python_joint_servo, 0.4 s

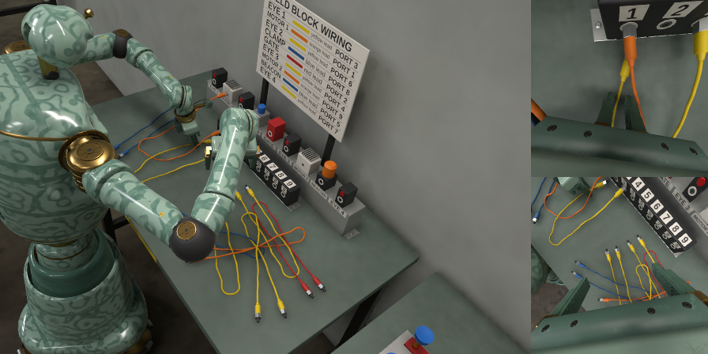R joints 104 80 -74 121 142 -107 15, 411 -316 1072, 16 30 -94, 89 -46 0, 110. L joints 92 15 -99 97 94 -90 95, 495 5 865, 24 -6 -97, -30 -95 -1, 19. Torso joints 287. Base. Camera -125 -1019 1937, 49 51 -71, 79 -60 12
right.servo_j([1.816, 1.404, -1.296, 2.120, 2.480, -1.859, 0.256])
right.gripper.move(0.110)
left.servo_j([1.608, 0.265, -1.731, 1.697, 1.645, -1.565, 1.660])
left.gripper.move(0.019)
torso.move(0.287)
base.move(0.000, 0.000, 0.000)

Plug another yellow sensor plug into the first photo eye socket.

left.servo_j([1.606, 0.264, -1.732, 1.699, 1.642, -1.564, 1.663])
left.gripper.move(0.000)
